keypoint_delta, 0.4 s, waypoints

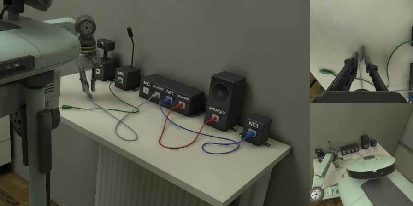R -196 545 1415, 8 99 6, 83 -10 55, 18. Base. Camera 592, 4 38 92, 99 -11 0

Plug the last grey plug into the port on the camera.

R467518477559493538547476532 B500500500
